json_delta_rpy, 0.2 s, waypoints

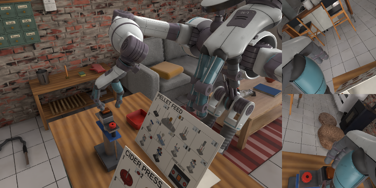R 767 74 323, 0 1 -100, 91 -41 -1, 42, tips 21 27 153, 34 89 154, 9 89 154. L 679 524 576, 0 0 -100, -98 -19 0, 119, tips 21 14 152, 30 -130 154, 6 -130 154. Base. Camera 989 773 793, -40 -76 -51, -87 48 -3

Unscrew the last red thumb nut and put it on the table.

{"right": {"position": {"x": 7.1, "y": 24.8, "z": -11.1}, "rotation": {"roll": -0.2, "pitch": -0.6, "yaw": -3.6}, "thumb": {"thumb_x": -0.2, "thumb_y": 0.1, "thumb_z": 0.0}, "index": {"index_x": 0.0, "index_y": -0.2, "index_z": 0.0}, "middle": {"middle_x": 0.0, "middle_y": 0.9, "middle_z": 0.0}}, "left": {"position": {"x": -0.2, "y": -0.5, "z": 0.1}}}
